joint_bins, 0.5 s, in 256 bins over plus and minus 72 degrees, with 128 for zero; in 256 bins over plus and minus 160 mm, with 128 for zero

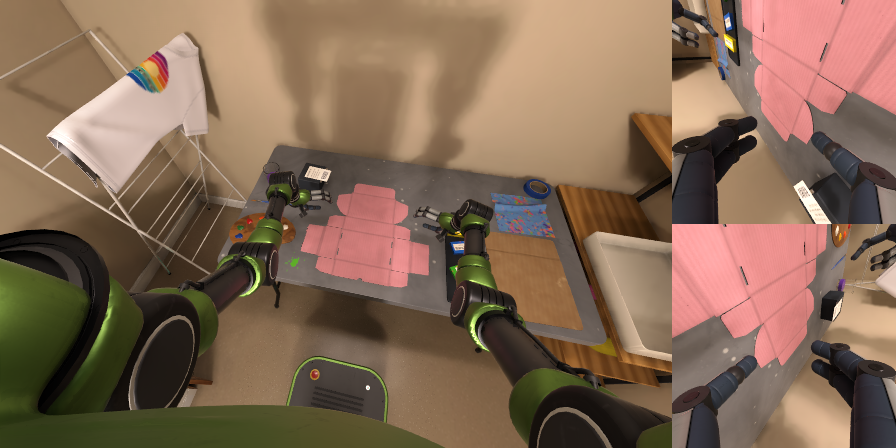R joints 9 32 51 10 -69 -80, 728 -201 908, 41 69 -60, 9 62 78, 59, tips 0 -38 145, 12 38 146, -12 38 146. L joints 9 32 51 10 -69 -80, 727 201 909, 41 -69 -60, -9 62 -78, 59, tips 0 39 145, 12 -37 146, -12 -37 146. Torso joints 735. Base. Camera 105 15 1729, 54 12 -83, 21 -98 0

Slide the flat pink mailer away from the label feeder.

128 128 128 128 128 128 120 128 128 128 128 128 128 128 128 128 128 128 129 128 128 128 119 128 128 128 128 128 128 128 128 128 92 128 128 128
